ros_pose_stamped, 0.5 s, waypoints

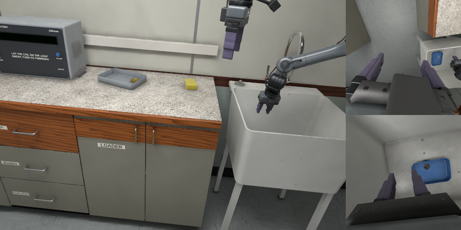R 316 -603 828, 11 -33 -94, -94 -34 0, 40. L 456 -83 1240, 0 0 -100, 0 -100 0, 94. Base. Camera 340 648 1417, 32 -81 -50, -91 -40 6
right_pose: {position: {x: 0.3158, y: -0.6032, z: 0.8278}, orientation: {x: 0.807, y: -0.564, z: 0.143, w: 0.102}}
right_gripper: {position: 0.0401}
left_pose: {position: {x: 0.4558, y: -0.0825, z: 1.2395}, orientation: {x: 1.000, y: 0.000, z: 0.000, w: 0.000}}
left_gripper: {position: 0.0940}
base: {forward: 0.0000, left: 0.0000, turn_left: 0.000}

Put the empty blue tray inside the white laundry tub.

right_pose: {position: {x: 0.3298, y: -0.6109, z: 0.8985}, orientation: {x: 0.807, y: -0.565, z: 0.143, w: 0.101}}
base: {forward: 0.0001, left: 0.0000, turn_left: 0.000}
